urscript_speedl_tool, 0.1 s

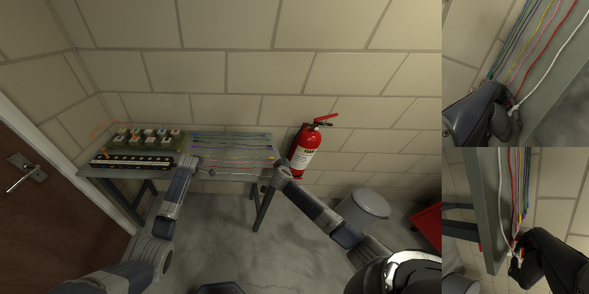R 343 604 489, 74 65 20, -24 -3 97, 1, tips 17 34 106, 19 57 108, 7 44 65, -10 41 58, -21 40 52. L -137 628 518, -26 96 11, -27 4 -96, 1, tips 17 -34 106, 19 -57 107, 6 -43 73, -10 -40 65, -22 -39 58. Base. Camera 625, 0 66 75, 100 0 0

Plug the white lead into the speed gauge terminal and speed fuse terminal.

speedl(in_tool([0.000, 0.000, 0.000, 0.00, 0.00, 0.00]), a=5) # right
rq_move(255) # right
set_thumb([0.000, 0.000, 0.000]) # right
set_index([0.000, 0.000, 0.000]) # right
set_middle([0.000, 0.000, 0.000]) # right
set_ring([0.000, 0.000, 0.000]) # right
set_little([0.000, 0.000, 0.000]) # right
speedl(in_tool([-0.010, 0.000, -0.002, -0.02, -0.93, 0.02]), a=5) # left
rq_move(255) # left
set_thumb([0.000, 0.000, 0.000]) # left
set_index([0.000, 0.000, 0.000]) # left
set_middle([0.000, 0.000, -0.014]) # left
set_ring([0.000, 0.000, -0.013]) # left
set_little([0.000, 0.000, 0.000]) # left
set_base([0.000, 0.000, 0.00])
